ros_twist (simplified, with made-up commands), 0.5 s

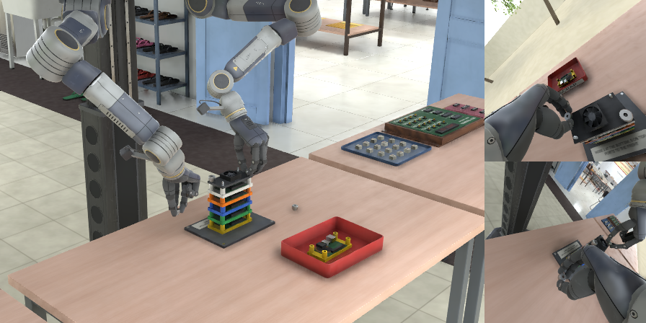R 386 -191 918, 0 0 -100, -46 89 0, 9, tips 16 34 124, 24 59 126, 5 57 125, -10 43 56, -22 42 51. L 407 48 962, 0 0 -100, -100 -9 0, 10, tips 15 -33 124, 23 -58 125, 6 -57 125, -10 -40 63, -21 -39 57. Base. Camera 1613 -1261 1686, -64 68 -37, 72 69 1

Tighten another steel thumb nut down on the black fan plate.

right_twist: {linear: {x: 0.001, y: 0.002, z: 0.001}, angular: {x: 0.00, y: 0.00, z: 0.00}}
right_gripper: {position: 0.000}
right_thumb: {thumb_x: 0.000, thumb_y: 0.000, thumb_z: 0.000}
right_index: {index_x: 0.000, index_y: 0.000, index_z: 0.000}
right_middle: {middle_x: 0.000, middle_y: 0.000, middle_z: 0.000}
right_ring: {ring_x: 0.000, ring_y: 0.000, ring_z: 0.000}
right_little: {little_x: 0.000, little_y: 0.000, little_z: 0.000}
left_twist: {linear: {x: 0.001, y: -0.001, z: 0.000}, angular: {x: 0.01, y: -0.01, z: -2.13}}
left_gripper: {position: 0.000}
left_thumb: {thumb_x: 0.000, thumb_y: -0.004, thumb_z: -0.001}
left_index: {index_x: -0.001, index_y: 0.002, index_z: 0.001}
left_middle: {middle_x: 0.000, middle_y: 0.002, middle_z: -0.001}
left_ring: {ring_x: 0.000, ring_y: 0.000, ring_z: -0.006}
left_little: {little_x: -0.001, little_y: -0.001, little_z: -0.007}
cmd_vel: {linear: {x: 0.000, y: 0.000}, angular: {z: 0.000}}
